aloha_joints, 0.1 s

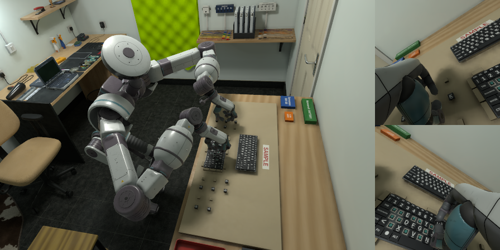R joints 107 59 -60 134 55 -96 72, 645 -203 38, 0 0 -100, 99 -12 0, 0, tips 24 43 133, 27 72 136, 9 55 79. L joints 131 39 -88 128 59 -92 91, 658 34 40, -1 -1 -100, -100 -7 1, 5, tips 24 -40 133, 26 -77 135, 9 -54 93. Torso joints 268. Camera 779 -1048 964, -24 72 -65, 97 21 -11
[2.295, 0.689, -1.542, 2.227, 1.030, -1.609, 1.594, 0.04, 0.024, -0.040, 0.133, 0.026, -0.077, 0.135, 0.009, -0.054, 0.093, 1.864, 1.027, -1.052, 2.336, 0.952, -1.684, 1.262, 0.00, 0.024, 0.043, 0.133, 0.027, 0.072, 0.136, 0.009, 0.055, 0.079, 0.268]

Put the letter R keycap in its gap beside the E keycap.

[2.279, 0.729, -1.552, 2.235, 1.008, -1.586, 1.574, 0.04, 0.024, -0.040, 0.133, 0.026, -0.077, 0.135, 0.009, -0.054, 0.092, 1.848, 1.020, -1.064, 2.335, 0.929, -1.670, 1.262, 0.00, 0.025, 0.048, 0.131, 0.028, 0.067, 0.134, 0.009, 0.054, 0.080, 0.268]
